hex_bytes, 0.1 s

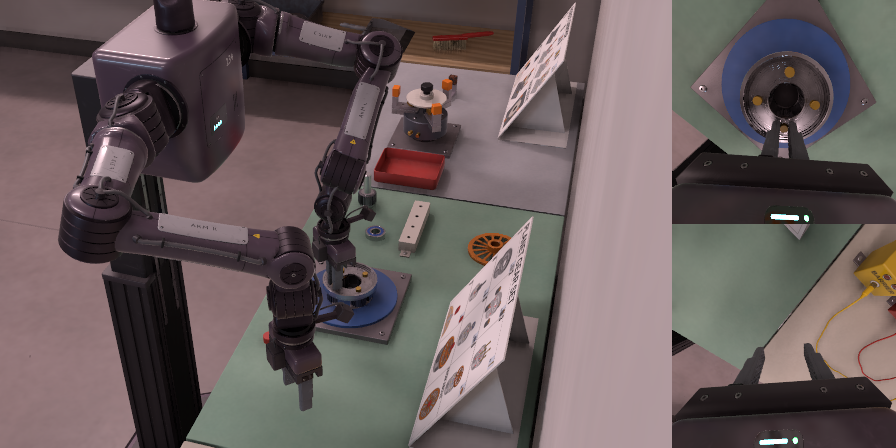R -82 1095 1048, 0 100 0, 45 0 -89, 56. L -21 1216 1484, 0 100 0, 47 0 -88, 11. Base. Camera 1289, -1 58 81, 100 2 0

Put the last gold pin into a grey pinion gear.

8008008008008008007E3800800800800800800C33800800800
